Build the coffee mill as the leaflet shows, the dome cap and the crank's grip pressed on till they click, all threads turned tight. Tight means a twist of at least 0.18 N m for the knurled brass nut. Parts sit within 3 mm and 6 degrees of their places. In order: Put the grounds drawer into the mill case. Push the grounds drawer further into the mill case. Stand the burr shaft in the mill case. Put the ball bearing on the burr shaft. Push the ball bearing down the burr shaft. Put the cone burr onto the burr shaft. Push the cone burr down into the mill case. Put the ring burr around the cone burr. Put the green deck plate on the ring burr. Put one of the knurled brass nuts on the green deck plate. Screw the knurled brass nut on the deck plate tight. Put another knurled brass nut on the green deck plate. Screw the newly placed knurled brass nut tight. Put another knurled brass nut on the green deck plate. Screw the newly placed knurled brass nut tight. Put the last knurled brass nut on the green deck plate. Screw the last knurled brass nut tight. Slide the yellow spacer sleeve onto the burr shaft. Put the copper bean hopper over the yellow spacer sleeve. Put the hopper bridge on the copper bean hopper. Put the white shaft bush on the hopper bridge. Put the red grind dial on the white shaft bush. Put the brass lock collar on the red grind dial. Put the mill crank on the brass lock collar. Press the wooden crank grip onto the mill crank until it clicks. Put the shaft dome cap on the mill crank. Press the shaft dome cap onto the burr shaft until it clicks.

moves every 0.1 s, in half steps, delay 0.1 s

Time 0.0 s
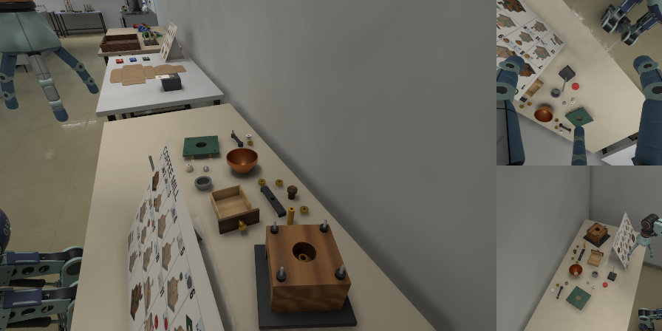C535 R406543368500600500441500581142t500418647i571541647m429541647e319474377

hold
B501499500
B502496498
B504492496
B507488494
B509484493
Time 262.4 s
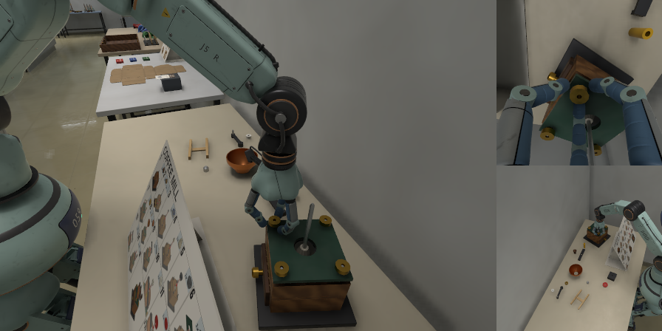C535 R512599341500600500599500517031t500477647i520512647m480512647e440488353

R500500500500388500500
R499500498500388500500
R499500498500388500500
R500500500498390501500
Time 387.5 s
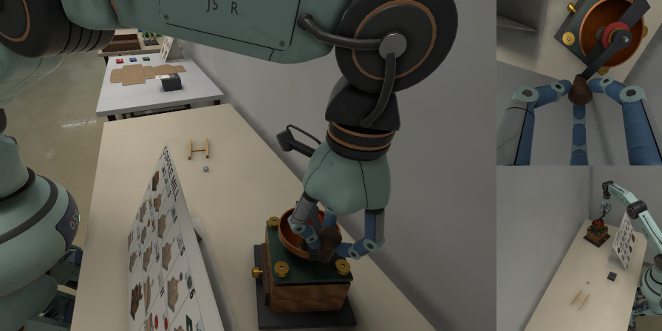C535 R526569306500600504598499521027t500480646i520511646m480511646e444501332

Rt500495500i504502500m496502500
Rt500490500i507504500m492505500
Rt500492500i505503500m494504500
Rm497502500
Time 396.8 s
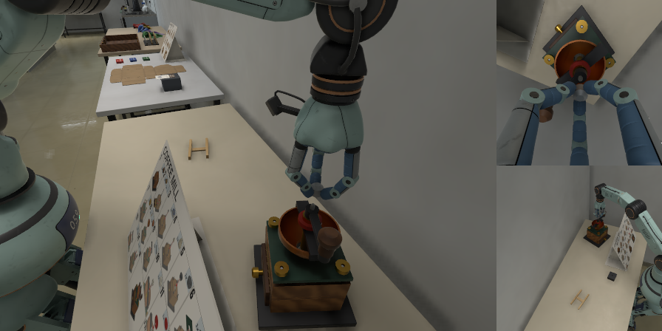C535 R526564327500600501594500534013t500487646i514507646m487508646e442492344

R501526502496500499500i480489487m519489488
R499530502
R498524501
R500520500
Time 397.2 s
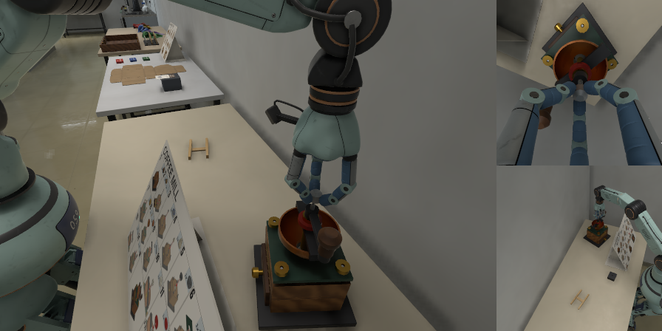C535 R526569327500600499594500534013t500487646i513507646m487508646e442492345

R500516500
R500512500
R500510500
R500506500
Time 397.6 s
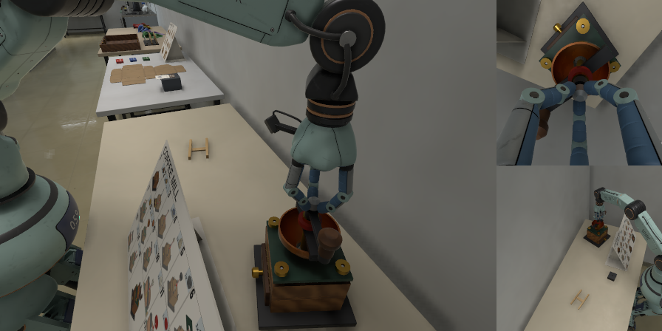C535 R526572327500600499594500534013t500487646i513507646m487508646e442492345

hold
R500502500
hold
hold
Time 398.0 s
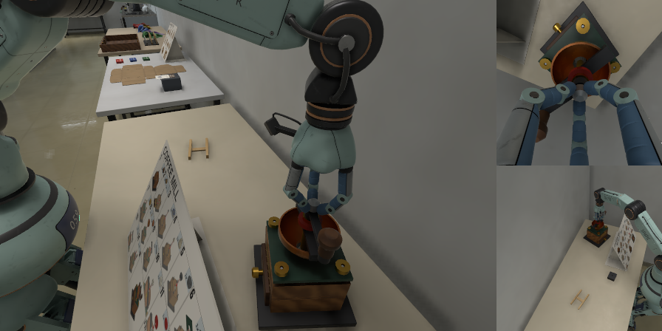C535 R526573327500600499594500534013t500487646i513507646m487508646e442493345

hold
R501502504t500525484i469482475m531483476
R500502506t500537470i458476454m542476455
R500500506t500538467i456475449m544475450
R500500506t500530478i463478465m537479466
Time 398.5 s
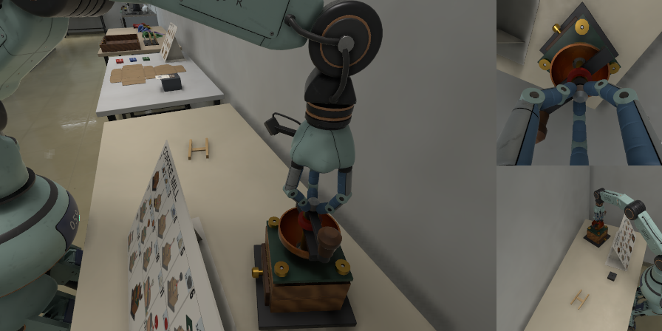C535 R526573328500600499594500534012t500488646i512508646m487508646e442492345

Rt500511495i486491492m515491492
Rt500498501i501499500m499500500
Rt500496501i503500500m498501500
Rt500495500i505501500m497502500
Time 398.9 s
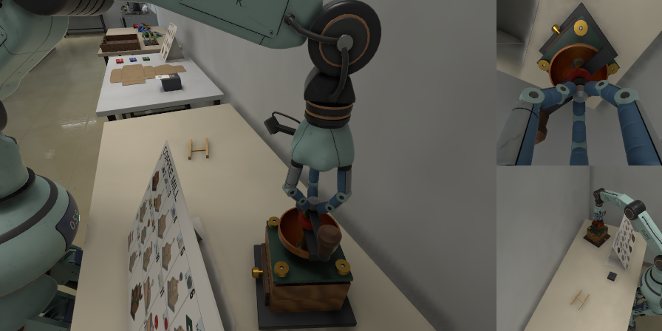C535 R526573328500600499594500534016t500486646i513509646m485509647e442492346

Rt500488500i510504500m492505500
Ri508504500m491506499
Rt500493500i505503500m495503500
R500498500m499501500
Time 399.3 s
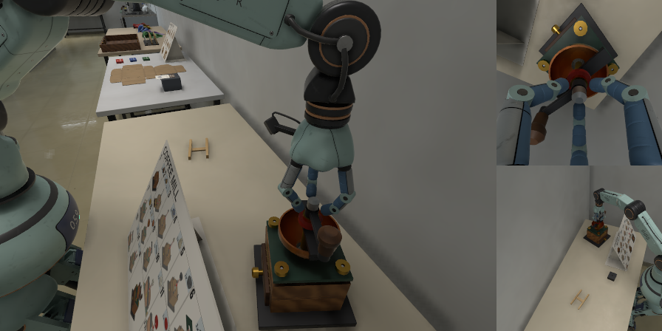C535 R526573329500600499594500534035t500475646i522512646m477513646e442492346

R500492500501500502500m501499501
R500484500
R501478498
R501472498t500504501i497498501m505497500
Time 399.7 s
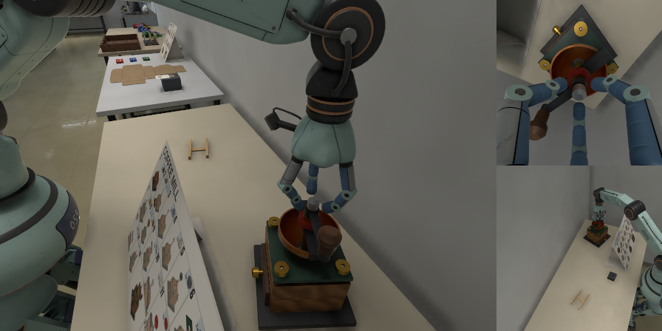C535 R526571329499600499594501534036t500474646i523513646m477513647e442492346

R501476498
R500482500t500504500i496498500m505497499
R500492500t500506500i495497500m505497500
Rt500506500i495497500m505498500
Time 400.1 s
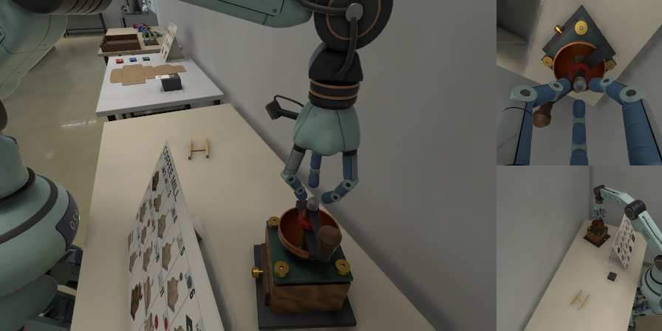C535 R526566328500600499594501534027t500478647i519511647m482510646e442492345

R500506500t500505500i495498500m504498500
R500510500t500506500i495497500m505497500
R500512500t500506500i495497500m504497500
R500510500t500505500i495497500m504497500
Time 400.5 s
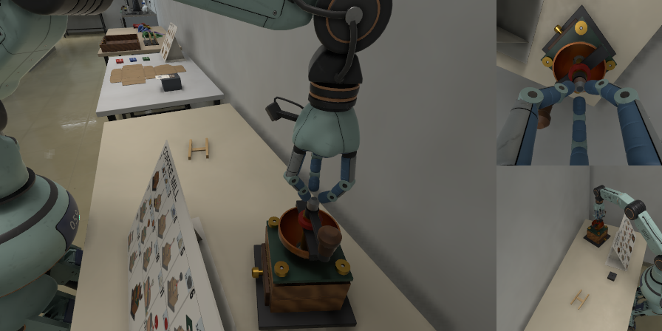C535 R526568328499600499594501534014t500486647i514508647m487507647e442492345

R500510500t500506500i495497500m505497500
R500510500t500506500i495497500m505497500
R500510500t500506500i494497500m501500500
R500514500t500506496i491495495m508496495
